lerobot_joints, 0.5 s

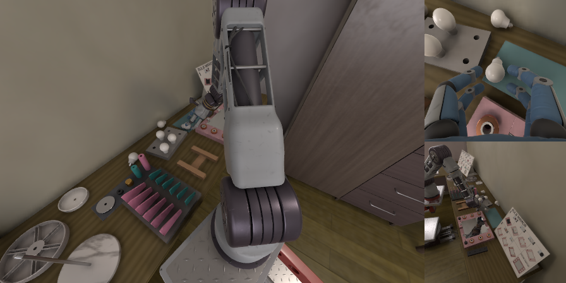R joints 40 45 105 65 45 -46, 849 -249 53, 48 43 -76, 67 -75 0, 43, tips 18 -30 147, 18 30 147, -18 29 146, -18 -30 146. Torso joints 318. Base. Camera 296 132 571, 49 -50 -72, -71 -70 0
{"j1.pos": 40.5, "j2.pos": 45.0, "j3.pos": 105.1, "j4.pos": 64.6, "j5.pos": 45.0, "j6.pos": -46.0, "grip.pos": 34, "thumb_x.pos": 18.4, "thumb_y.pos": -29.6, "thumb_z.pos": 146.7, "index_x.pos": 18.4, "index_y.pos": 29.5, "index_z.pos": 146.6, "middle_x.pos": -18.4, "middle_y.pos": 29.1, "middle_z.pos": 146.3, "ring_x.pos": -18.4, "ring_y.pos": -29.5, "ring_z.pos": 146.5, "t1.pos": 318.2, "forward.pos": 0.0, "left.pos": 0.0, "turn_left.pos": 0.0}

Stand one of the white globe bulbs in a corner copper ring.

{"j1.pos": 38.7, "j2.pos": 47.4, "j3.pos": 104.4, "j4.pos": 67.5, "j5.pos": 43.5, "j6.pos": -47.8, "grip.pos": 31, "thumb_x.pos": 18.4, "thumb_y.pos": -27.2, "thumb_z.pos": 146.5, "index_x.pos": 18.4, "index_y.pos": 27.3, "index_z.pos": 146.6, "middle_x.pos": -18.4, "middle_y.pos": 27.3, "middle_z.pos": 146.1, "ring_x.pos": -18.4, "ring_y.pos": -27.7, "ring_z.pos": 146.3, "t1.pos": 318.2, "forward.pos": 0.0, "left.pos": 0.0, "turn_left.pos": 0.0}
